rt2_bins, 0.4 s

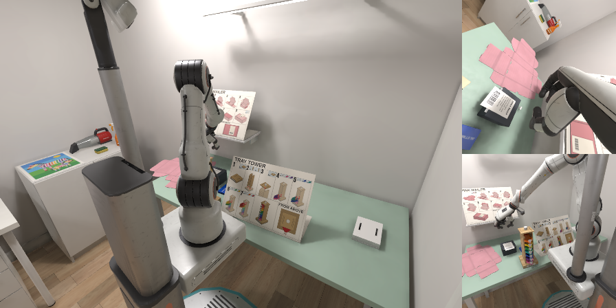R 508 416 1039, 40 0 -92, -2 100 -1, 15, tips 24 41 154, 25 93 157, 9 62 105, -14 57 93, -30 56 85. Base. Camera -308 -504 1561, 66 62 -42, 66 -75 -5

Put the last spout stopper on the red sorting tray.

0 158 134 63 129 128 129 227 128 128 128 128 128 128 128 128 128 128 128 128 128 128 128 128 128 128
